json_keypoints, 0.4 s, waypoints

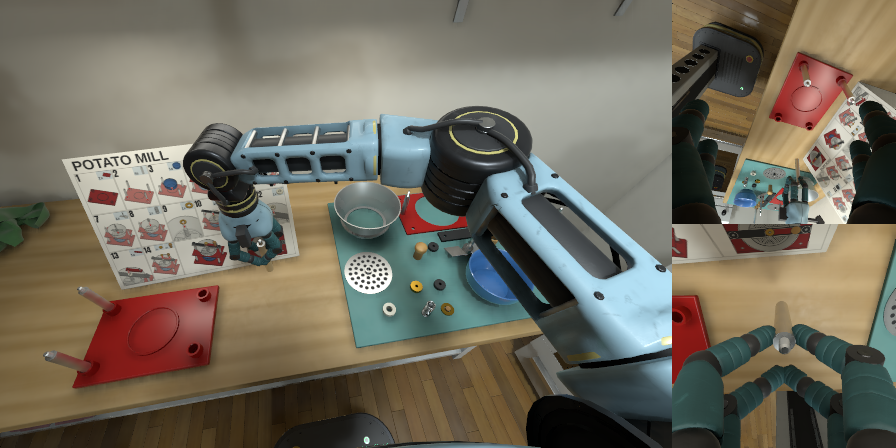R 441 84 989, 0 -4 -100, 0 -100 4, 9, tips 18 -12 129, 19 12 131, -19 5 128, -19 -5 127. L 248 474 1161, 8 -22 -97, 93 36 0, 112, tips 19 66 131, 19 -66 131, -19 -66 131, -19 66 131. Base. Camera 130 -10 1413, 64 -11 -76, -16 -99 0
{"right": {"points": [440.5, 88.7, 1108.5, 440.7, 98.6, 988.1, 440.8, 70.0, 989.1], "thumb": [18.4, -12.4, 129.3], "index": [18.6, 12.4, 130.6], "middle": [-18.6, 4.5, 127.9], "ring": [-18.6, -4.8, 127.4]}, "left": {"points": [237.5, 501.2, 1277.4, 309.0, 498.4, 1160.7, 186.3, 450.4, 1161.1], "thumb": [18.6, 66.1, 131.0], "index": [18.6, -66.1, 131.0], "middle": [-18.6, -66.1, 131.0], "ring": [-18.6, 66.1, 131.0]}, "base": [0.0, 0.0, 0.000]}

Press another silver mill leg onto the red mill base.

{"right": {"points": [441.3, 88.6, 1108.8, 441.6, 94.2, 988.6, 441.7, 74.2, 989.3], "thumb": [18.3, 14.6, 114.3], "index": [18.6, -29.6, 96.6], "middle": [-18.6, -28.0, 100.6], "ring": [-18.6, 27.7, 101.0]}, "left": {"points": [237.5, 501.1, 1277.4, 308.9, 498.3, 1160.7, 186.3, 450.4, 1161.1]}, "base": [-5.0, 83.2, 0.098]}
